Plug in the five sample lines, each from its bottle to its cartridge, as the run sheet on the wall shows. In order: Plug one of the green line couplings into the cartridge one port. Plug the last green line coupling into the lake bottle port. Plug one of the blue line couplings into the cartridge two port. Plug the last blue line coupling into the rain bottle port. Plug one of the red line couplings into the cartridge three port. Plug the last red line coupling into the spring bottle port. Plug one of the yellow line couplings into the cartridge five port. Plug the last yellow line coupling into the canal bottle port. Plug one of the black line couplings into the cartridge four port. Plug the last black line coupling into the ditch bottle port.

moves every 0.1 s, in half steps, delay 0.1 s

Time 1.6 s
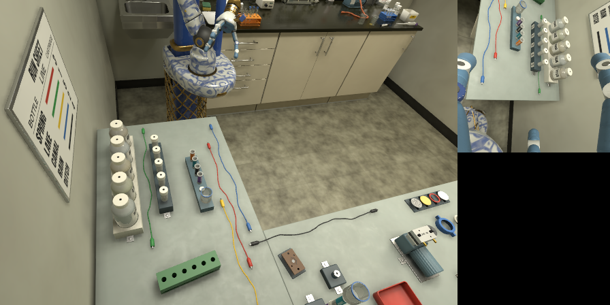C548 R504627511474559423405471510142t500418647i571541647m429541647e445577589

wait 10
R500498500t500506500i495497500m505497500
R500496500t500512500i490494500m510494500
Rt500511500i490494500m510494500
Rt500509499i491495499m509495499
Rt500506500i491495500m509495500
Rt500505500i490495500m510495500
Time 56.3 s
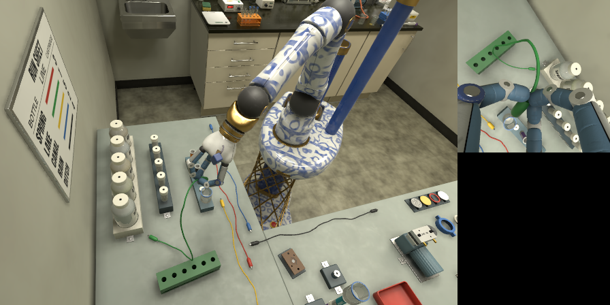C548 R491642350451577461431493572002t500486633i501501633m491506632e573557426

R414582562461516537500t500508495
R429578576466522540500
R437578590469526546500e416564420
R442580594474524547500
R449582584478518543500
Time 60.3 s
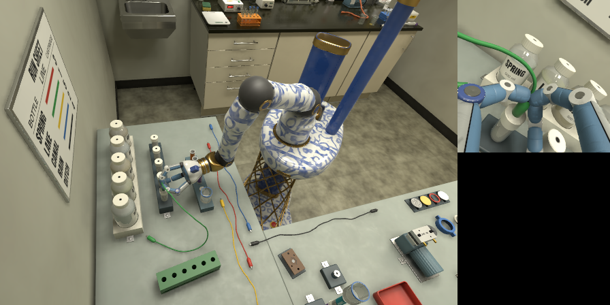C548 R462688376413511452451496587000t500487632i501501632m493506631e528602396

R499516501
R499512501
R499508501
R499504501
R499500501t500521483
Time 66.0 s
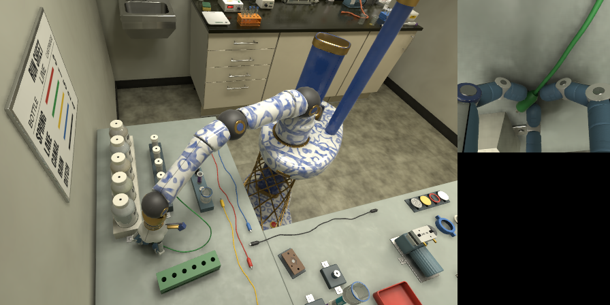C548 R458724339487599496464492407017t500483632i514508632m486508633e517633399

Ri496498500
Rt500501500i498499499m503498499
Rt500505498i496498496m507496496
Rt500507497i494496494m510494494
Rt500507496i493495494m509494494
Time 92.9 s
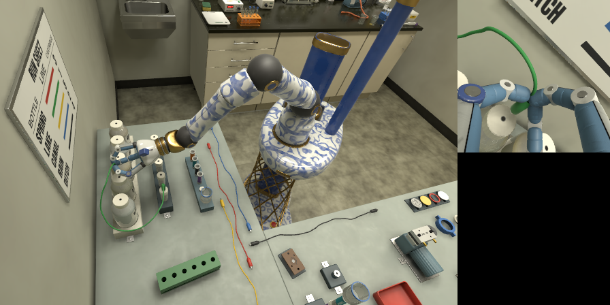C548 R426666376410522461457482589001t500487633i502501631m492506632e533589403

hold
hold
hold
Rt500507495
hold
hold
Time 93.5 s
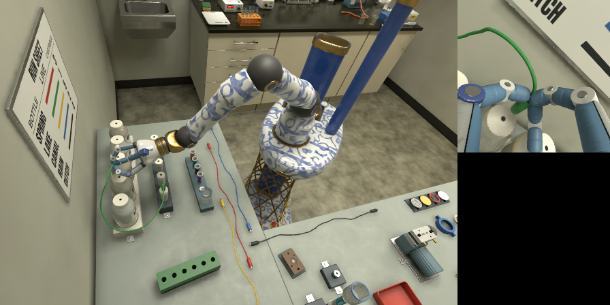C548 R426666376410522461457482589001t500487633i502501631m492506631e533589403

Rt500507496
hold
hold
hold
hold
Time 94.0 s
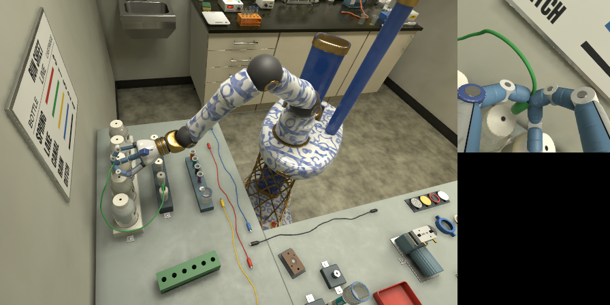C548 R426666376410522461457482589001t500487632i502501631m492506631e533589403

hold
hold
hold
hold
hold
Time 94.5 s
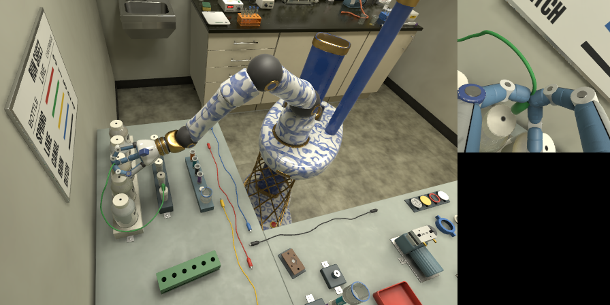C548 R426666376410522461457482589001t500487633i502501631m492506631e533589403

hold
hold
hold
R500512500499500496500
R500522500499500493500
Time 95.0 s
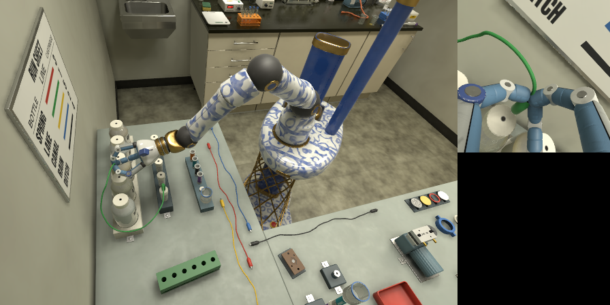C548 R426666376410522461457482589001t500487633i502501631m492506631e533589403

R499524501500500494500
R500520500
R501516501
R501514501
R500512500
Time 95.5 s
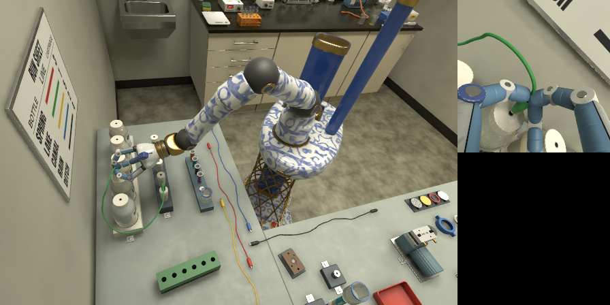C548 R426672376411525461457484589001t500487633i502501631m492506631e531591403

R500514500
hold
R500512500
hold
hold
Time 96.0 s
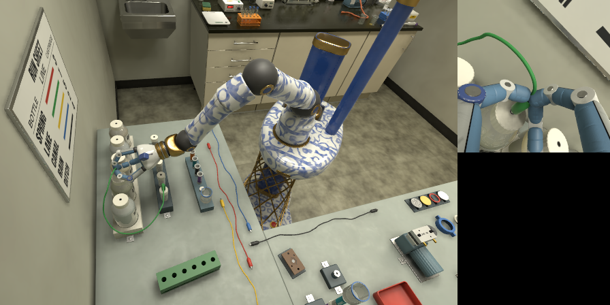C548 R426673376411524461457484589001t500487633i502501631m492507631e530592403

hold
hold
hold
R499518501t500509494i490494492m510492492
R499524501t500516488i482490482m517487483
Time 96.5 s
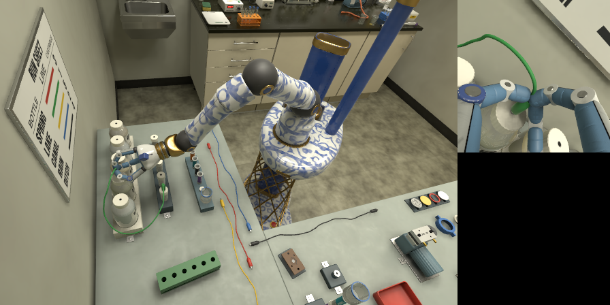C548 R426673376411524461457484589001t500487633i502501631m493507631e530592403

R499530501t500521482i476486472m523484474
R499532501m523484474
R500532500t500520483
R501524501t500520484m522483474
R503524503
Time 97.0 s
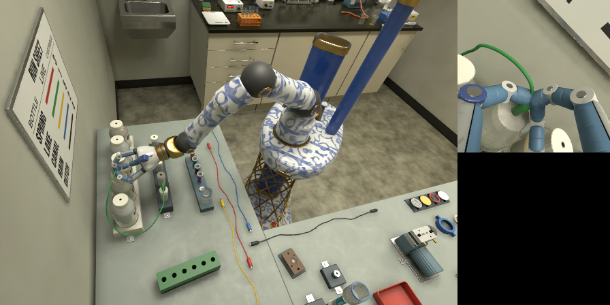C548 R426674376411524461457484589000t500489631i502501630m497507630e529594403

R503522503
R501518501i476486472
R501514501
R500510503
R499506501
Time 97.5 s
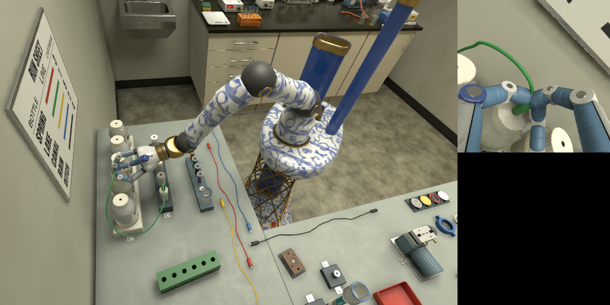C548 R426674376411524461457484589000t500490631i502500630m497508631e529594403

R500502503
R501498501
hold
R500498500t500520484
hold
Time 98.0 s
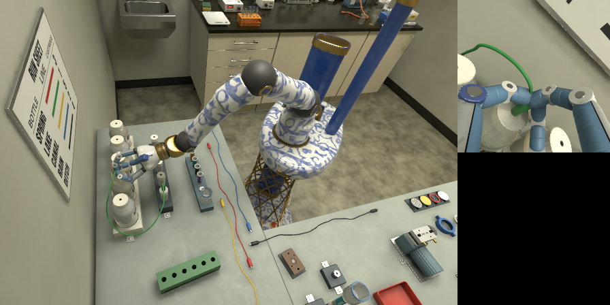C548 R426674376411525461457484589000t500490631i501500630m497508631e530593403

hold
Ri477487472
hold
hold
hold
Ri477487473
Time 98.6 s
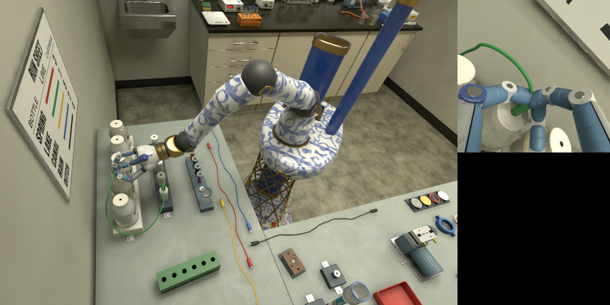C548 R426674376411525461457484589000t500490631i500500630m497508631e530593403

R501498501t500513490i485492483m514486483
R506494503t500499498i503503497m498495496
R510490504t500489501i518511502m485503501
R526480511t500487502i520513503m484503502
R543470516503498500500t500489503i521512504m489503502
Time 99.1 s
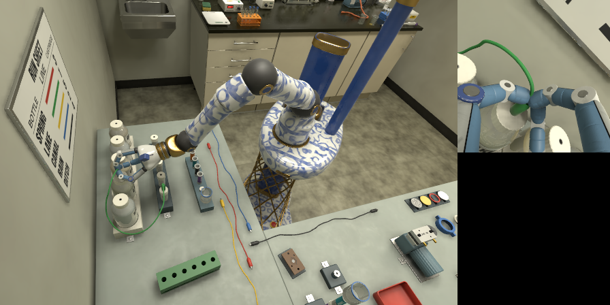C548 R427673376411525461457484589005t500485630i504503629m492509630e530592403

R562478513523492503500t500496501i508505501e545456497
R575490503545484505500t500500501i502501500e558458484
R579500493562478505500t500502499i498499500m499500500e563462478
R572508489568474505500
R566512487569468506500t500501500
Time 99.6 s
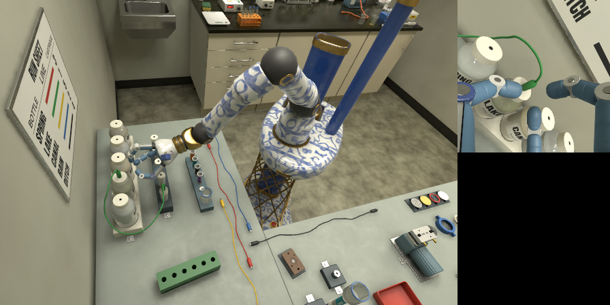C548 R443669378414533460449460576031t500477633i521512632m481512632e542581402

R566510484567464506500
R566508487564460506500
R566510487564458506500
R566510487562454505500
R568510485559452505500
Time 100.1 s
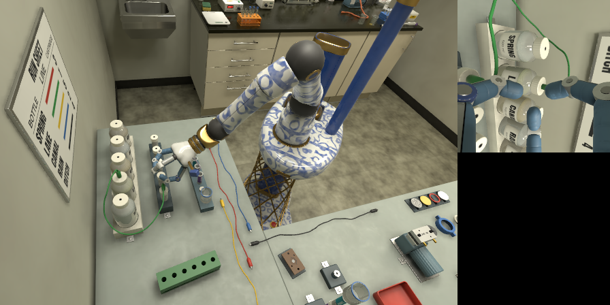C548 R461673375425552459437425521029t500478633i520512632m481511632e556574399

R566510487555450506500e542480505
R565510485555448506500e540482505
R565510485552446506500
R563510487550444507500
R565510485547442507500
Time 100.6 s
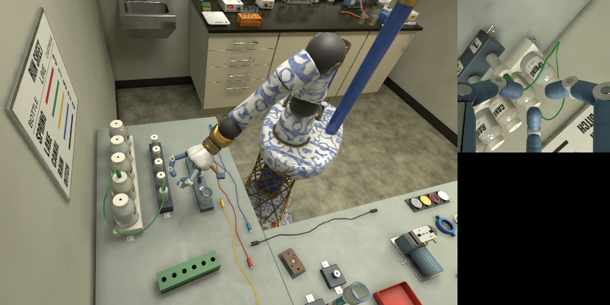C548 R479676371440568459449427453029t500478633i520512632m481511632e567569401

R566510487547442507500
R566512487545440508500
R565512485544438507500
R566514484542438505500e503484531
R565514485541436507500e497488528
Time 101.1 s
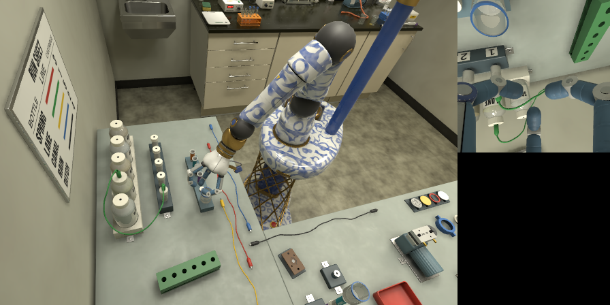C548 R497679367455581462493455411029t500478633i520512632m481511632e572564407

R565518485538434507500
R562520485537434505500
R565524485537434502500
R565526488537434502500
R562528488533432501500
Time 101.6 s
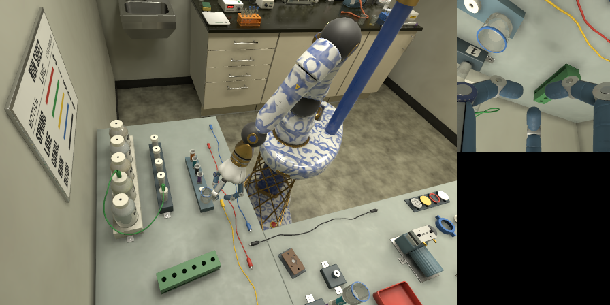C548 R514684363470591471548488413029t500478633i520512632m481511632e576563407

R562530488531430500500
R561532487528428497500
R561532487525428497500
R558536487523428494500
R558536487520428491500
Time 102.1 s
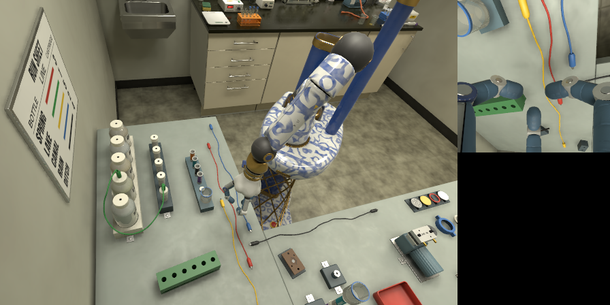C548 R531692361485597483591507459029t500478633i520512632m481511632e582567399

R555540487517426488500e477518478
R551544488514428489500e469520478
R540554491508434489500e460528472
R528556494504446490500
R514538497503468491500
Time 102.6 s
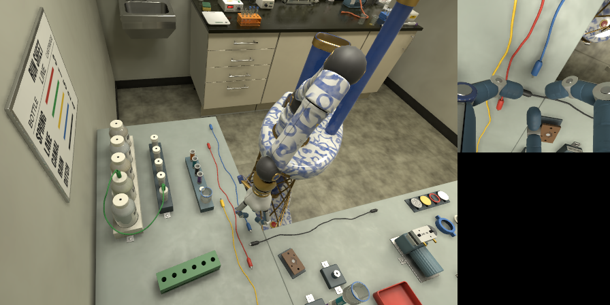C548 R545704358501600493597501523029t500478633i520512632m481511632e577573392

R504514499
hold
hold
R496530513499498501500
R492558523
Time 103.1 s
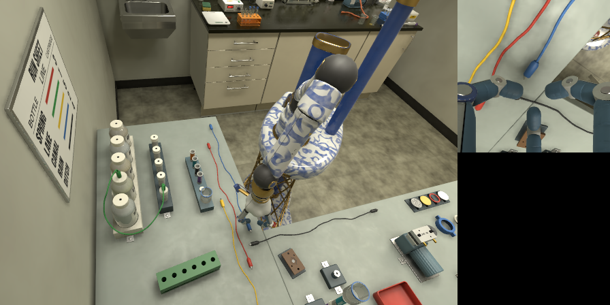C548 R547709357505600495593497536029t500478633i520512632m481511632e573576389

R492564520500498500500
R496550510499498499500
R499538504
R499528501
R500514500
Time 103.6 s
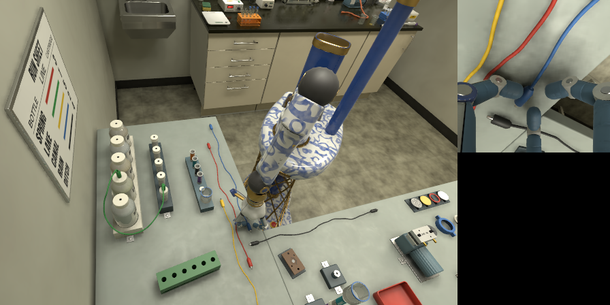C548 R545722361506600494592497538029t500478633i520512632m481511632e563584385

hold
hold
R500500500
Rt500502500i498498500m502499500
Rt500505500i496497500m504498500
Rm504498500
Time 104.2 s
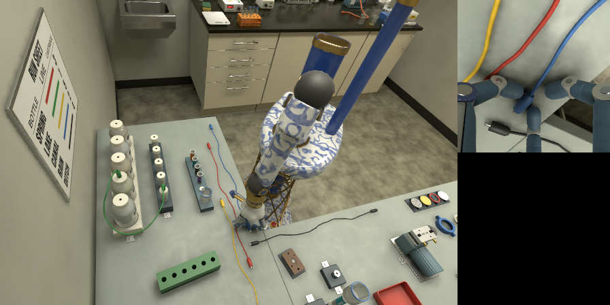C548 R545724361506600494592497538027t500479633i519511632m481511632e561585384

Rt500504500i496498500m504498500
Rt500504500i496498500m504497500
Rt500504500i496498500m504497500
Rt500499500i496498500m499500500
Ri496498500
